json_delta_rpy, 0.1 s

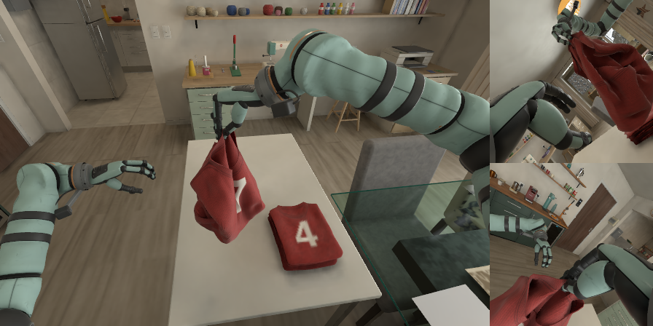R 452 -16 513, 3 33 -94, 58 76 29, 0, tips 10 35 104, 18 37 104, 3 42 106. L 522 183 341, 13 -70 -71, -13 70 -71, 44, tips 13 -11 104, 17 -68 105, 3 -68 105. Base. Head -8 38. Camera 91 -11 737, 76 -11 -64, -14 -99 0

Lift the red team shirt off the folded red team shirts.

{"right": {"position": {"x": 0.8, "y": 0.5, "z": -0.1}, "rotation": {"roll": -0.3, "pitch": -1.5, "yaw": 2.9}}}
